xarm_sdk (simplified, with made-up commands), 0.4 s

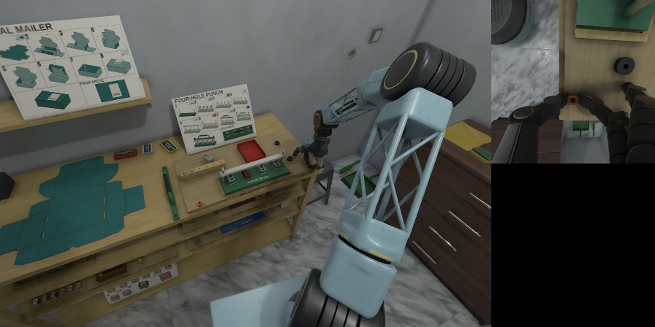R 688 -331 839, 6 0 -100, 99 15 6, 18, tips 0 -22 176, 30 95 176, 0 19 177, -30 99 175. Camera 18 183 1635, 68 -18 -71, -25 -97 0
arm.set_servo_cartesian([688.1, -331.0, 839.2, 176.8, 0.4, 98.5])
arm.set_gripper_position(99)
arm.move_thumb(0.0, -22.0, 176.0)
arm.move_index(30.3, 94.7, 176.2)
arm.move_middle(0.0, 19.1, 177.0)
arm.move_ring(-30.3, 98.8, 175.2)

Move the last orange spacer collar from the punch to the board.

arm.set_servo_cartesian([688.4, -330.7, 861.9, 177.0, 0.4, 98.4])
arm.set_gripper_position(219)
arm.move_thumb(0.0, -31.1, 176.0)
arm.move_index(30.3, 113.2, 165.6)
arm.move_middle(0.0, 29.9, 178.7)
arm.move_ring(-30.3, 119.1, 162.5)
